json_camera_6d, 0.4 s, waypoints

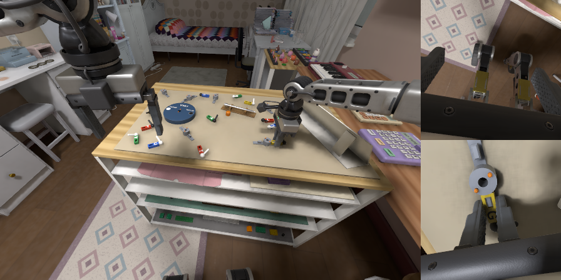R 250 4 585, 1 71 70, 10 -70 71, 14. L -167 -21 321, 0 72 70, 100 -5 5, 110. Base. Head -4 44. Camera 438, 0 -72 -70
{"right": {"position": [0.250, 0.004, 0.585], "rotation": [-0.995, -0.061, 0.078, 0.098, -0.698, 0.709], "gripper": 0.014}, "left": {"position": [-0.167, -0.021, 0.321], "rotation": [-0.077, -0.697, 0.713, 0.997, -0.054, 0.055], "gripper": 0.110}, "base": [0.000, 0.000, 0.000], "head": [-0.077, 0.773]}

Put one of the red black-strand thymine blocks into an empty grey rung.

{"right": {"position": [0.250, 0.002, 0.583], "rotation": [-0.995, -0.061, 0.078, 0.098, -0.698, 0.709], "gripper": 0.033}, "left": {"position": [-0.167, -0.021, 0.320], "rotation": [-0.077, -0.697, 0.713, 0.997, -0.054, 0.055], "gripper": 0.110}, "base": [0.000, 0.000, 0.000], "head": [-0.077, 0.773]}
